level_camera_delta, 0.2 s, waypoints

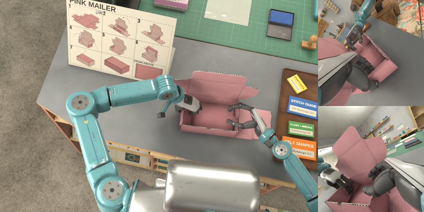R 285 1214 455, -95 23 19, 17 -13 98, 30, tips 15 24 125, 21 70 125, 4 70 126. L 116 1244 483, -8 99 10, -99 -9 9, 33, tips 15 -24 124, 21 -70 125, 4 -72 125. Base. Camera 1283, 1 93 38, 100 -1 0

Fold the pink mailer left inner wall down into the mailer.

R498508499499500502502t495498500m498499499 L497513501499500493493t500496499i500504499m500502499 B500500500
